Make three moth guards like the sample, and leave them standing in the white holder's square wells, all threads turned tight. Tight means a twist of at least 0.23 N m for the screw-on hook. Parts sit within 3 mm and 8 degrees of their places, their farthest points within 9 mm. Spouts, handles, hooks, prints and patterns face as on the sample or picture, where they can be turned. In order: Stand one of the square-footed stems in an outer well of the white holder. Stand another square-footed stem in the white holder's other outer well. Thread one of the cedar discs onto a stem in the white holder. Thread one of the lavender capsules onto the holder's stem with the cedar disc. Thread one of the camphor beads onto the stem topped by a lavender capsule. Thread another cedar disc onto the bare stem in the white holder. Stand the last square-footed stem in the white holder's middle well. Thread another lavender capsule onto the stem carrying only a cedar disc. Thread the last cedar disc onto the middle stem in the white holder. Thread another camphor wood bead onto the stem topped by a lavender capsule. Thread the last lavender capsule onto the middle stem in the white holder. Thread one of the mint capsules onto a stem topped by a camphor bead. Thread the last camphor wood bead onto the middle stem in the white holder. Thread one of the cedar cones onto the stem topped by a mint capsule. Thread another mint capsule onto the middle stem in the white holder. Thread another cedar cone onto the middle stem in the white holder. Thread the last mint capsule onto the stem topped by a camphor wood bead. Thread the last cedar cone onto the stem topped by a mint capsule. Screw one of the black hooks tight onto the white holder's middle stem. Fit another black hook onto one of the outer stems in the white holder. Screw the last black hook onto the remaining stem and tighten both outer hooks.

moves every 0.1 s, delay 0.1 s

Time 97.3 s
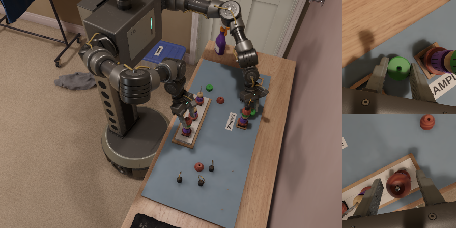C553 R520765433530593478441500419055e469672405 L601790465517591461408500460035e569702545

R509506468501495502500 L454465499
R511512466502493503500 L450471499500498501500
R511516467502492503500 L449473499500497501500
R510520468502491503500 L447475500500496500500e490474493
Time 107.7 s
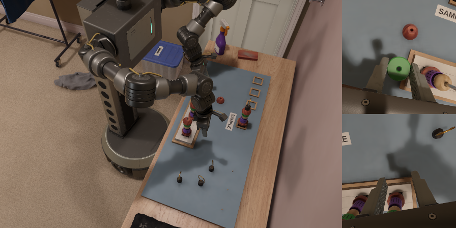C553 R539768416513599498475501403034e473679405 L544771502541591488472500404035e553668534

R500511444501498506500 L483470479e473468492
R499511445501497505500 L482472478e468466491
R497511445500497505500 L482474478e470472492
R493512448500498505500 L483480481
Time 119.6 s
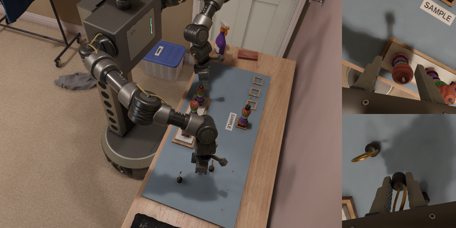C553 R531786386501600500485500401023e475698402 L544759488521598498489500401055e552663537

R497472547501489500500 L530477516
R497473548501488500500e497472504 L530476515
R496474549500487501500e500470508 L530476515
R495475549500487501500e502475509 L530477515
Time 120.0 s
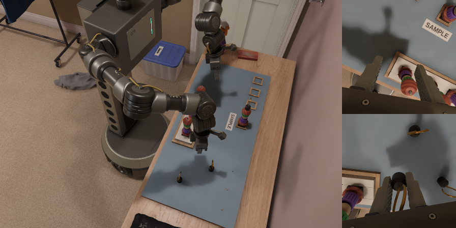C553 R529773409500600500503500400023e471684402 L558748495521598498489500401055e557656552

R496476550501487500500e504474512 L531478516
R496477550501487501500e506472516 L532478516
R496478551501487501500e509476517 L532479516
R496480551501487500500e510482517 L531481516
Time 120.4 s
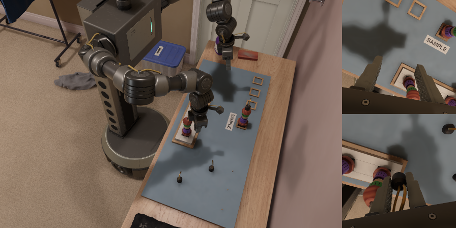C553 R528764427500600500520500402023e473675406 L570740501520598498489500401055e558653559

R496482551501488500500 L530483515
R496484550500490501500 L527487514
R496487547500492501500 L523491511
R497492539500494500500 L518495509
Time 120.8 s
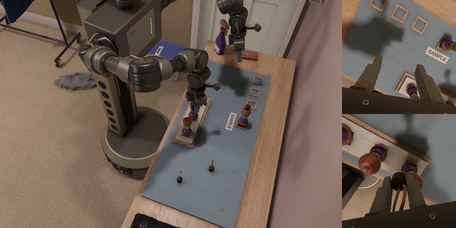C553 R526756450500600500537500407023e479667416 L583733507520598498489500401055e560651568

R498496530501496500500 L513497506
R499499518 L508499503
R499501510 L504501501
R499501504
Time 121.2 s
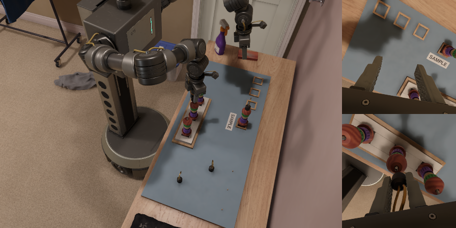C553 R525755459500600500540501408023e482666419 L587733509521598498489500401055e560651570

hold
hold
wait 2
R500500499 L500500500
hold
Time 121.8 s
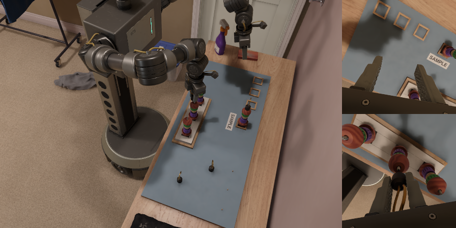C553 R525755460500600501540501408023e482667420 L587733509521598498489500401055e560652570

R499500499
hold
hold
hold
R503502502
